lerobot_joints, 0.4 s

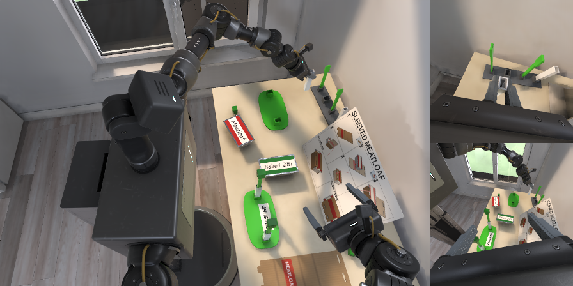R joints 90 37 -64 101 -63 39 -127, 485 -64 464, -25 82 -52, 88 41 23, 110. L joints 80 74 -103 87 -22 -18 -75, 615 606 179, 71 12 -69, 17 -99 0, 15. Torso joints 838. Camera 248 -298 1183, -5 49 -87, 100 0 -6
{"right_j1.pos": 89.9, "right_j2.pos": 36.7, "right_j3.pos": -63.7, "right_j4.pos": 100.8, "right_j5.pos": -63.2, "right_j6.pos": 39.1, "right_j7.pos": -127.5, "right_grip.pos": 100, "left_j1.pos": 79.6, "left_j2.pos": 73.9, "left_j3.pos": -103.2, "left_j4.pos": 87.3, "left_j5.pos": -22.3, "left_j6.pos": -17.8, "left_j7.pos": -75.0, "left_grip.pos": 13, "t1.pos": 837.5}

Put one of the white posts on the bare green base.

{"right_j1.pos": 89.9, "right_j2.pos": 36.7, "right_j3.pos": -63.6, "right_j4.pos": 100.8, "right_j5.pos": -63.2, "right_j6.pos": 39.0, "right_j7.pos": -127.4, "right_grip.pos": 100, "left_j1.pos": 75.4, "left_j2.pos": 89.0, "left_j3.pos": -103.5, "left_j4.pos": 101.1, "left_j5.pos": -16.9, "left_j6.pos": -17.4, "left_j7.pos": -80.8, "left_grip.pos": 0, "t1.pos": 837.5}
